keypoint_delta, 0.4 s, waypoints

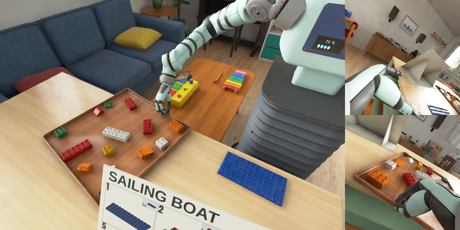R -25 530 558, 20 96 -20, -69 -1 -72, 0, tips 13 32 104, 18 44 106, 4 46 105. L 561 439 113, -89 16 43, 43 -5 90, 81, tips 13 10 103, 18 -89 104, 3 -89 105. Base. Camera 549, 0 70 71, 100 0 0

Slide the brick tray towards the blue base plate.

R541501523498500497504501503t503526486i497480490m500492496 L500500500 B500500500
